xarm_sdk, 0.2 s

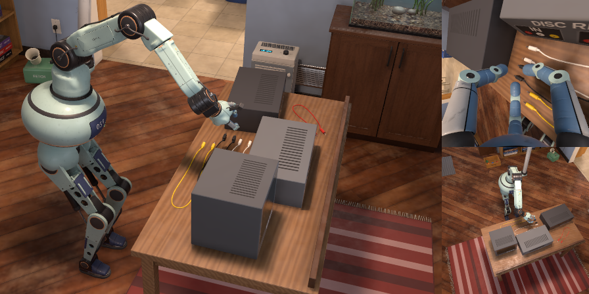R 613 21 145, 30 67 -68, -18 -66 -73, 28, tips 0 -22 146, 19 11 146, -19 11 146. Base. Camera 997 -1728 1307, -19 79 -58, 97 26 3
arm.set_servo_cartesian([613.4, 21.1, 145.2, -132.6, -4.3, -20.0])
arm.set_gripper_position(169)
arm.move_thumb(0.0, -22.4, 146.3)
arm.move_index(19.1, 11.0, 146.2)
arm.move_middle(-19.1, 10.9, 146.2)
base.move(0.0, 0.0, 0.0)

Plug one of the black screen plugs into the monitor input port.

arm.set_servo_cartesian([610.1, 33.9, 121.1, -128.4, -2.3, -13.3])
arm.move_thumb(0.0, -22.8, 146.3)
arm.move_index(19.4, 11.2, 146.3)
arm.move_middle(-19.4, 11.2, 146.4)
base.move(0.1, 0.1, 0.0)
